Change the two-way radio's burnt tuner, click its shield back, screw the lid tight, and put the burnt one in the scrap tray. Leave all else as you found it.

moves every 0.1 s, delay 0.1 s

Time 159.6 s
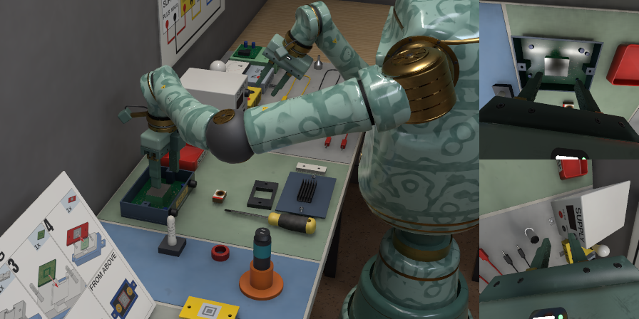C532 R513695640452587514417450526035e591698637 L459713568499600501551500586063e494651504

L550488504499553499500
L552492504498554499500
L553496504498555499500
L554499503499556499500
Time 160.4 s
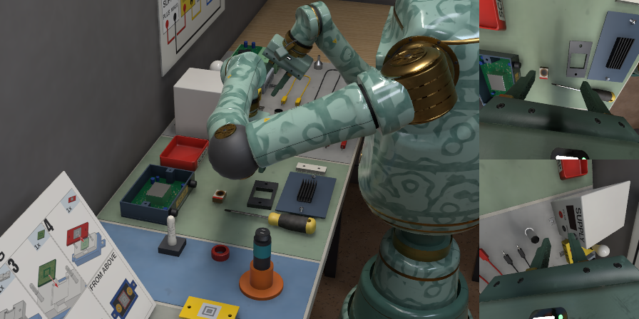C532 R513695640452587514417450526035e591698637 L502707571498600501588502452088e496655498

L551515503499556499500e513525513
L548521503499555500500e516527513
L543524503499551500500e518527512
L537522503499544500500e518525509
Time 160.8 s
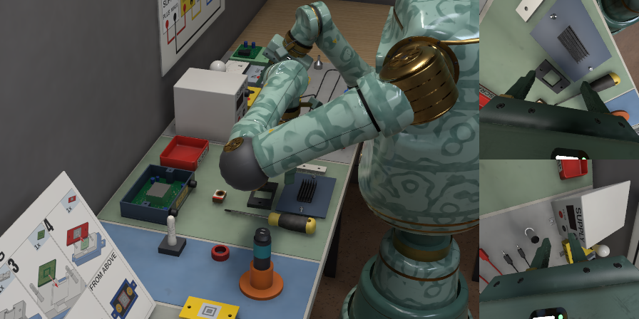C532 R513695640452587514417450526035e590699638 L520711572499600501534501406088e501665503

L527517501500533500500
L517511500500521500500
L508505500500510500500
hold
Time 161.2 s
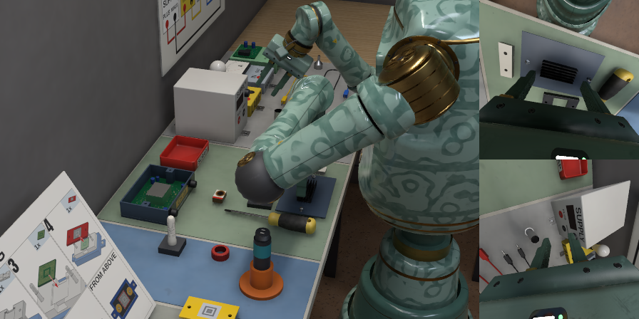C532 R513695640452587514417450526035e591698637 L535720573499600500474500403088e507673506

hold
L500500500
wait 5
L502504500
L503508500500499499500
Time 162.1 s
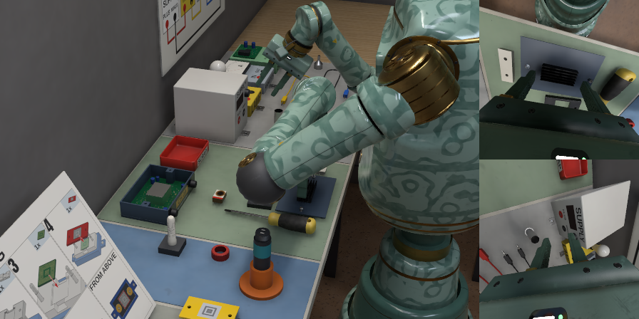C532 R513695640452587514417450526035e591698637 L535721573499600501472500404088e507673506

L503511500
L501511500
L501507500
hold
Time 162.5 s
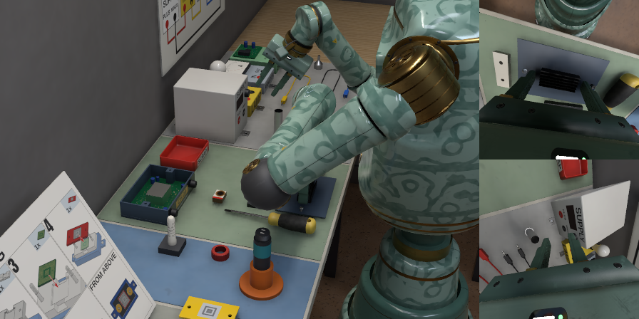C532 R513695640452587514417450526035e591698637 L536725573500600500473500404088e509676505

hold
L501500500500500500460
L500500500500500500460
L500500500500500500460
L500499500500500500490
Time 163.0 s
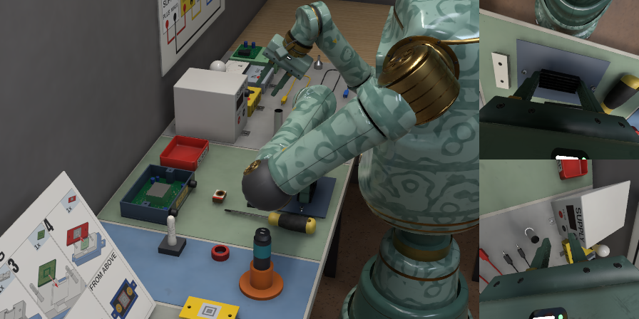C532 R513695640452587514417450526035e591698637 L536725573500600500473500404071e510676505

L500499500500500500490
L500496500500500500490
L500492500
L501486500
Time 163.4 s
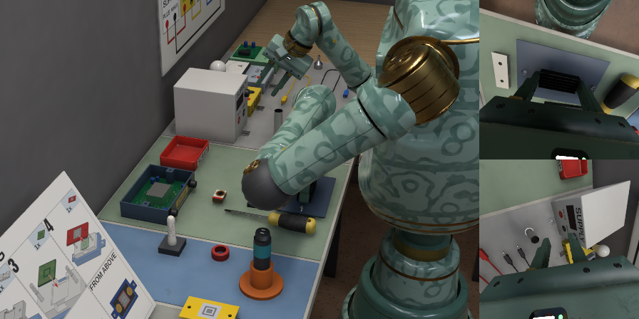C532 R513695640452587514417450526035e591698637 L536725573500600500473500404071e509676506

L501483500
L500484500
L500489500
L501494500
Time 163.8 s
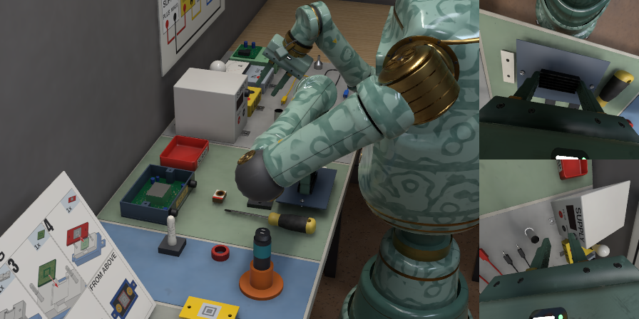C532 R513695640452587514417450526035e591698637 L536719573500600500473500404071e506672507

hold
hold
hold
L495496499e500500497
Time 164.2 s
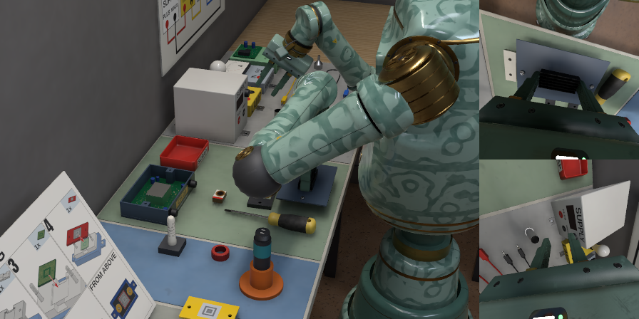C532 R513695640452587514417450526035e591698637 L536718573500600500473500404071e505671508

L488492498
L477487496
L467484495500501500500
L458483493
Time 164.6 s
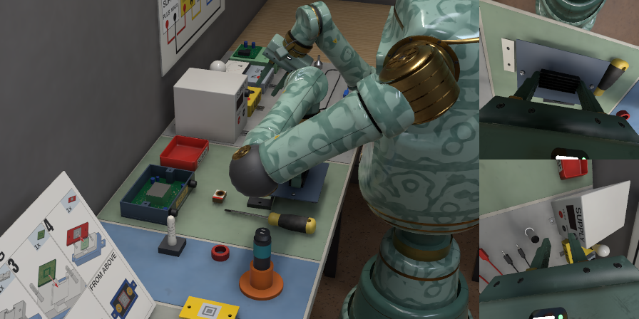C532 R513695640452587514417450526035e591698637 L530714572500600500473500404071e504669505

L452484492e491488482
L448489492500500501500
L447494492500501501500
L446497491
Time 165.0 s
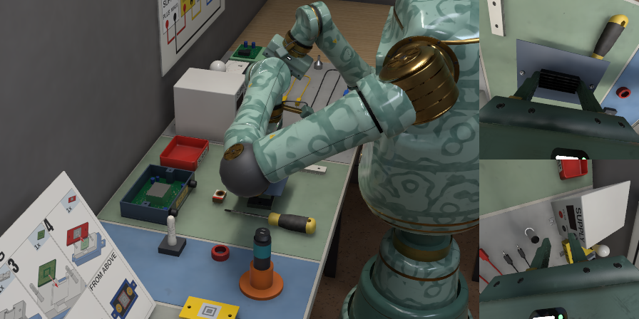C532 R513695640452587514417450526035e591699637 L509709569500600500472500404071e500664498

L445498491
L445499491
L447499492500501501500e500499500
L451499492
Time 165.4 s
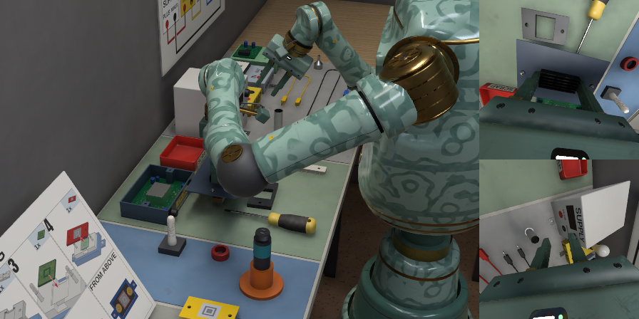C532 R513695640452587514417450526035e591699637 L486709566500600500471500404071e499662494

L458499493
L470499495
L481499498
L491499500
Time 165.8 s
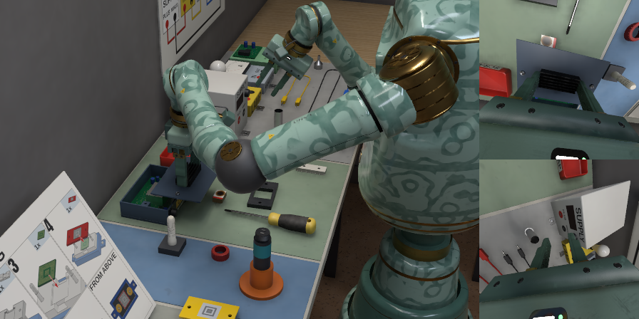C532 R513695640452587514417450526035e591698637 L470709563500600500470500405071e498661496

L498499500
hold
hold
hold
hold
